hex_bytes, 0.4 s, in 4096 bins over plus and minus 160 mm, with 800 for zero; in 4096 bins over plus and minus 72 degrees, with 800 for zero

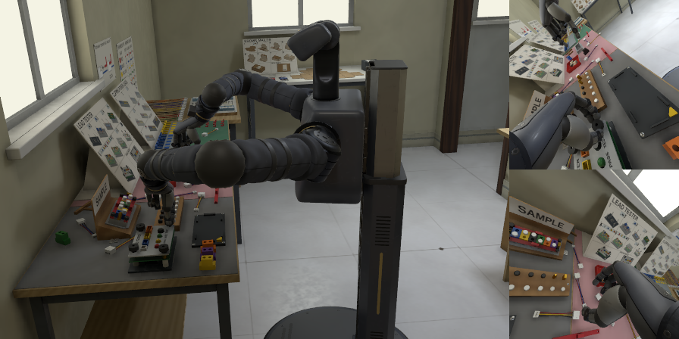R -233 495 1486, 0 100 0, -91 0 41, 29, tips 15 16 124, 15 78 126, 6 43 74, -10 40 66, -22 39 60. L -257 587 1215, 0 100 0, 12 0 -99, 18, tips 15 -31 124, 23 -64 125, 6 -64 125, -10 -40 62, -21 -39 56. Base. Camera 659, -1 35 94, 100 4 0

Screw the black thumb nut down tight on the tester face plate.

800800800800800800B1D8008008008008008008008008008008008008008008008007FC7FD801804CC0FA47FF7CE7EF8048107F67FF8118068027FC7D97F98007E5800800800
